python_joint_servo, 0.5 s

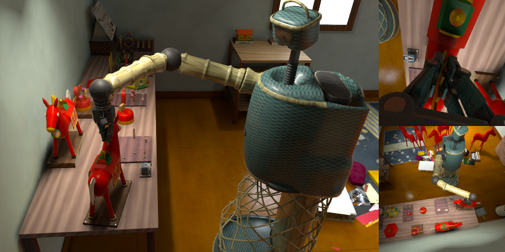R joints 102 9 88 75 99 97 -23, 805 139 317, 0 -9 -100, 100 -1 0, 9. Torso joints 601. Base. Camera 409 1311 1153, 3 -84 -54, -100 -6 4
arm.servo_j([1.773, 0.153, 1.531, 1.309, 1.729, 1.696, -0.405])
arm.gripper.move(0.009)
torso.move(0.601)
base.move(0.000, 0.000, 0.000)

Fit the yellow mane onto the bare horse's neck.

arm.servo_j([1.774, 0.150, 1.528, 1.306, 1.731, 1.702, -0.406])
arm.gripper.move(0.026)
base.move(0.000, 0.000, -0.001)
